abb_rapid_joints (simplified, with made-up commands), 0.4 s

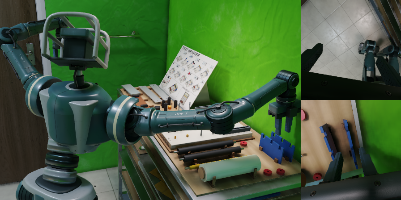R joints 137 76 -120 50 -94 102 -79, 381 -700 117, 11 -10 -99, 75 -64 14, 34. L joints 2 133 11 94 134 -97 11, 356 412 218, 0 0 -100, 0 -100 0, 110. Torso joints 245. Base. Camera -768 -771 640, 80 46 -37, 51 -86 3
T_ROB_R: MoveAbsJ [137.4,75.6,-119.7,49.9,-94.4,101.5,-79.1], v10, fine, tool0;
T_ROB_R: g_MoveTo 33.9;
T_ROB_L: MoveAbsJ [1.8,133.2,11.0,94.2,134.4,-96.9,10.6], v10, fine, tool0;
T_ROB_L: g_MoveTo 110.0;
Set_torso [245.3];
Set_base [0.0,0.0,0.0];

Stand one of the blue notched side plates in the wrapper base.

T_ROB_R: MoveAbsJ [133.8,79.4,-119.6,54.3,-93.4,97.1,-77.2], v150, fine, tool0;
